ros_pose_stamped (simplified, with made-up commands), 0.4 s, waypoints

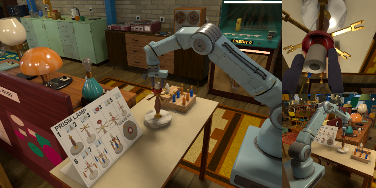R 683 -60 244, -1 -1 -100, 97 23 -1, 41. Camera 113 850 760, 52 -71 -47, -82 -56 -6
pose: {position: {x: 0.6830, y: -0.0597, z: 0.2443}, orientation: {x: -0.619, y: -0.786, z: 0.004, w: 0.000}}
gripper: {position: 0.0414}

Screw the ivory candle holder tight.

pose: {position: {x: 0.6803, y: -0.0587, z: 0.2435}, orientation: {x: -0.577, y: -0.817, z: 0.003, w: 0.004}}
